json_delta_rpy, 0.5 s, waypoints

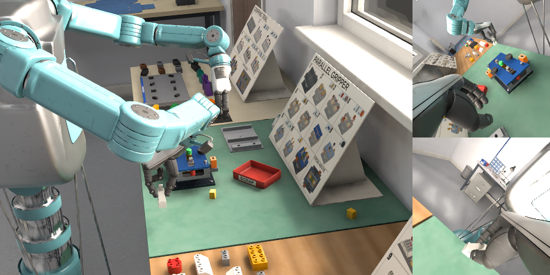R 328 -172 87, -5 0 -100, -100 0 5, 4, tips 15 32 124, 16 57 125, 6 44 64. L 537 160 132, 0 0 -100, 0 100 0, 20, tips 15 -29 124, 24 -64 126, 6 -65 125. Base. Camera 305 -1354 773, 11 90 -42, 99 -15 -6

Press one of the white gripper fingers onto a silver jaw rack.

{"right": {"position": {"x": 48.5, "y": 90.8, "z": 46.2}, "rotation": {"roll": -0.5, "pitch": -0.9, "yaw": -0.5}, "grip": 0.00, "thumb": {"thumb_x": 1.8, "thumb_y": 16.0, "thumb_z": -5.3}, "index": {"index_x": 2.9, "index_y": -15.4, "index_z": -6.0}, "middle": {"middle_x": 0.0, "middle_y": 1.0, "middle_z": -1.7}}, "left": {"position": {"x": -0.1, "y": 0.1, "z": 0.5}, "grip": 0.22, "thumb": {"thumb_x": 0.1, "thumb_y": -0.1, "thumb_z": 0.0}, "index": {"index_x": -0.1, "index_y": 0.2, "index_z": -0.1}, "middle": {"middle_x": 0.0, "middle_y": -0.4, "middle_z": 0.1}}}
